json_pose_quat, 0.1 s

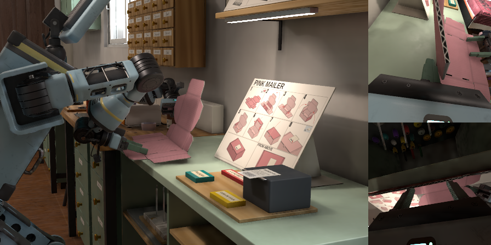R 420 -37 16, 93 0 -36, 0 100 -1, 80. L 612 124 78, -1 -82 -57, -100 1 0, 0. Base. Camera 69 -1664 362, 30 94 -15, 95 -30 0
{"right": {"position": [0.420, -0.037, 0.016], "rotation": [0.565, -0.004, 0.825, -0.003], "gripper": 0.080}, "left": {"position": [0.612, 0.124, 0.078], "rotation": [0.327, 0.622, -0.631, 0.327], "gripper": 0.000}, "base": [0.000, 0.000, 0.000]}

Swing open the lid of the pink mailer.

{"right": {"position": [0.420, -0.037, 0.004], "rotation": [0.546, -0.004, 0.838, 0.000]}, "left": {"position": [0.574, 0.122, 0.077], "rotation": [0.335, 0.614, -0.640, 0.318]}}
